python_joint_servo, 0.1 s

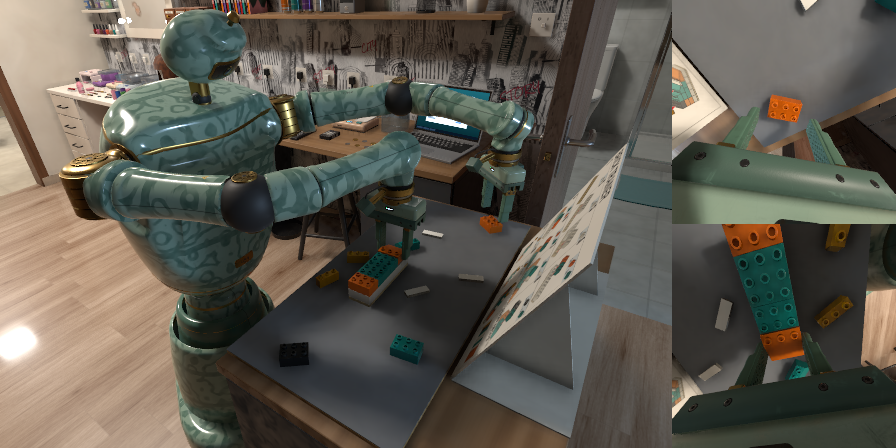R joints 106 -10 -89 63 -126 113 125, 522 107 57, 0 -1 -100, -100 -1 0, 47. L joints 115 40 -107 57 135 -104 95, 647 373 61, 0 0 -100, -74 68 0, 66. Torso joints 209. Base. Camera 856 -522 544, -52 68 -51, 81 59 -5
right.servo_j([1.853, -0.180, -1.550, 1.093, -2.195, 1.969, 2.190])
right.gripper.move(0.047)
left.servo_j([2.008, 0.700, -1.876, 1.000, 2.354, -1.809, 1.666])
left.gripper.move(0.066)
torso.move(0.209)
base.move(0.000, 0.000, 0.000)

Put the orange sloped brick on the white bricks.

right.servo_j([1.852, -0.177, -1.551, 1.096, -2.195, 1.969, 2.191])
right.gripper.move(0.037)
